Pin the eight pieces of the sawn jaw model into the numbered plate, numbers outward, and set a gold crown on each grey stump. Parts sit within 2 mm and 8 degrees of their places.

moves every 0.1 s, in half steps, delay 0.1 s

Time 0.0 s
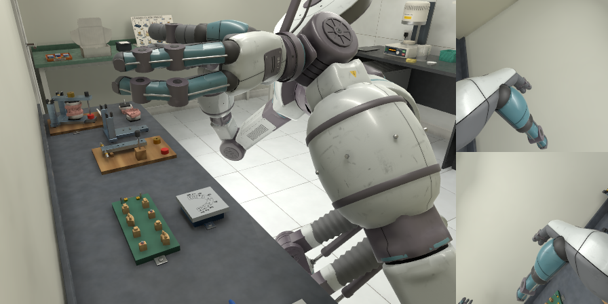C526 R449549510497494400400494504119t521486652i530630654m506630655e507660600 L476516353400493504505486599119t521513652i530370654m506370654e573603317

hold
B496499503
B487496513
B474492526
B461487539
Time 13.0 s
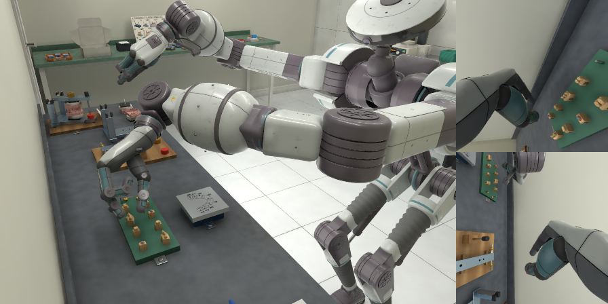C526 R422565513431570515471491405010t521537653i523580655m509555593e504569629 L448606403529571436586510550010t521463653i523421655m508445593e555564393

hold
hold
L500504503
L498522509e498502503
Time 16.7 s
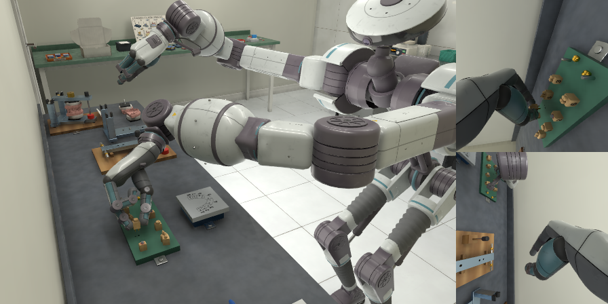C526 R422565513431570515471491405010t521537653i523580655m509555593e504569629 L448616407529569434587509548002t521459653i524427655m508446586e553569395

L526482512501528498500
L536484515500536500500
L546486519500544500500e564480430
L552490521501550498500
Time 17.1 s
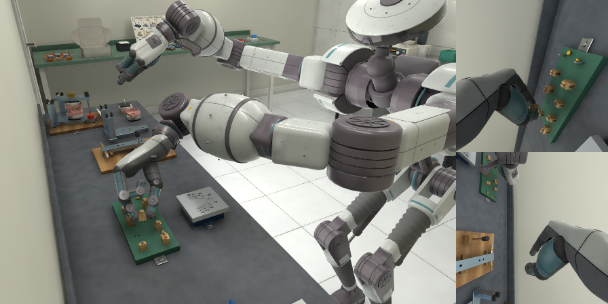C526 R422565513431570515471491405010t521537653i523580655m509555593e504569629 L452612409517569430595509531002t521459653i524427655m508446586e560566386

L556490522501554498500
R500500500 L558492523501558498500m500499499
L561494522501560498500t500495499i500506498m500499498e599494424
L563498522501560498500t500494499m500499498
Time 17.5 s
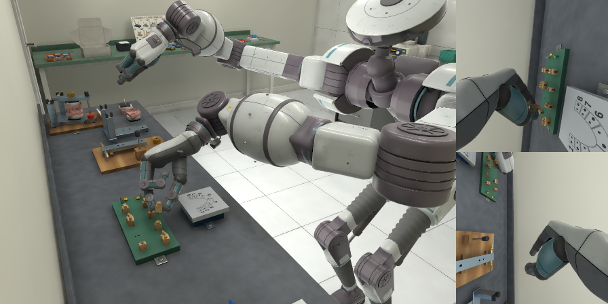C526 R422565513431570515471491405010t521537653i523580655m509555593e504569629 L462610414490569428599509494002t521459653i524427655m508446586e576564371

L562500521501560498500i501506498m500500498
L560502520502560497500m500500498
L556502519502558497500e604502447
L551504515501554498500m500500498e597496457
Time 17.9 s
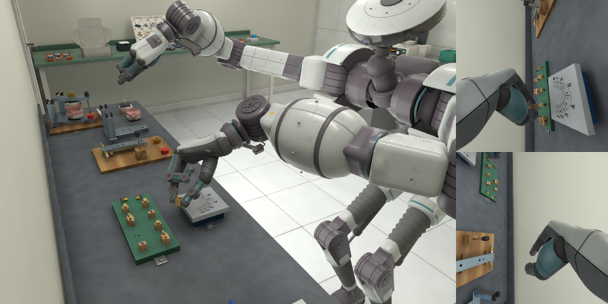C526 R422565513431570515471491405010t521537653i523580655m509555593e504569629 L473609419462569438589508454002t521459653i524428655m508445584e597564358

L546506515501550498500
L539508511501542498500
L530510510501536498500
L521512505501526498500
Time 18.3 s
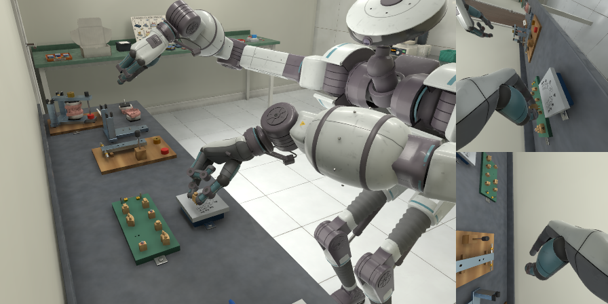C526 R422565513431570515471491405010t521537653i523580655m509555593e504569629 L482610423444569454568507427002t521459653i524428655m509445582e613564351

L514514505503516500500
L506510502t501495499i500505499
L502506501501502498500t501496499i500504499m500500501
L500500500m500500502
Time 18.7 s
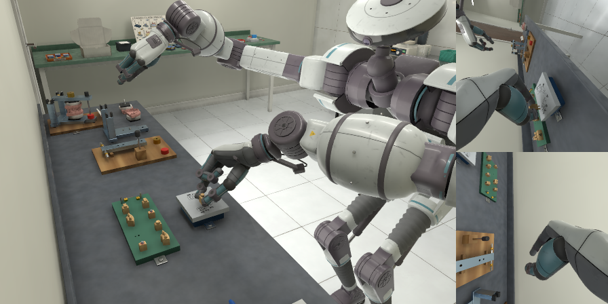C526 R422565513431570515471491405010t521537653i523580655m509555593e504569629 L485612425438569462558508419002t521459653i524427655m509445582e619565349

L500500500m500500503
hold
L497502498
L492504497
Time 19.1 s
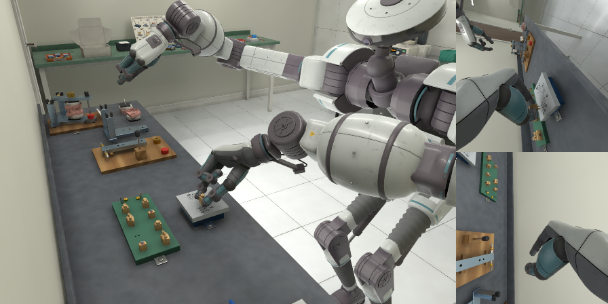C526 R422565513431570515471491405010t521537653i523580655m509555593e504569629 L485612425439570463558507419002t521459654i524427655m509445584e619564349

L491506496498500499500
L492506497
L494504498
L497504500
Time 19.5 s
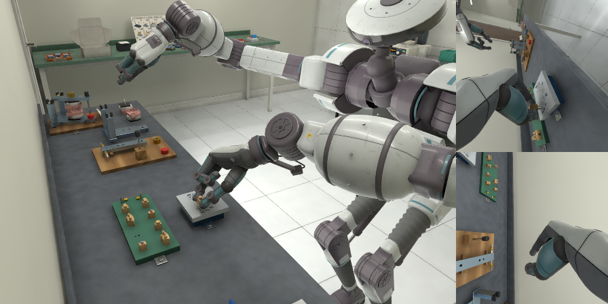C526 R422565513431570515471491405010t521537653i523580655m509555593e504569629 L484613424439570462558506419002t521459654i524427655m509445585e618564350

L500506500
L500508500
L500508500
hold
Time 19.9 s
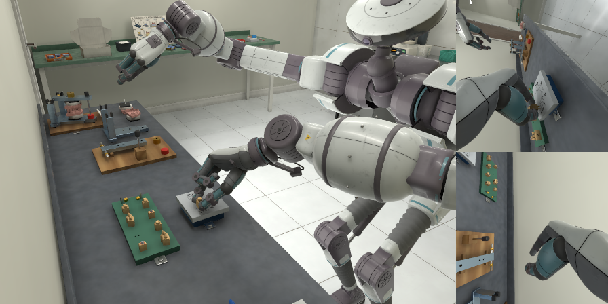C526 R422565513431570515471491405010t521537653i523580655m509555593e504569629 L483615424439570462558506419002t521459654i524427655m509445585e617566350

hold
L500500500
hold
Lt501496499i500503499
L500502500t500499500i500501500
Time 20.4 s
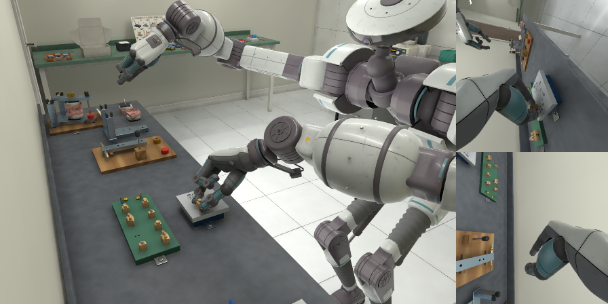C526 R422565513431570515471491405010t521537653i523580655m509555593e504569629 L483615424439570462558506419002t521459654i524427655m509445585e617566350

L500506500t500501500i500499500
L500506500
L500504500t500501500i500499500
L500502500t500501500i500499500
